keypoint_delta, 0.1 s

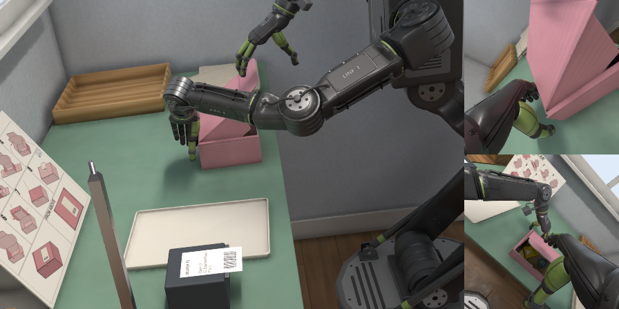R 12 594 1602, 1 100 0, -98 1 -20, 96, tips 15 -21 118, 21 114 119, 4 115 120, -12 115 116, -28 112 96. L -207 768 1555, -11 99 -1, 3 -1 -100, 68, tips 15 -6 124, 21 -89 125, 4 -89 125, -12 -89 121, -27 -91 109. Base. Camera 1598, -6 46 89, 99 14 0

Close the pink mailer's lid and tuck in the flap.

R503515511496500500504500501t500499500i500500501m500500500r500500500l500500501 L500500500500500495500500504t500500500i500500500m500500500r500500500l500500500 B500500500
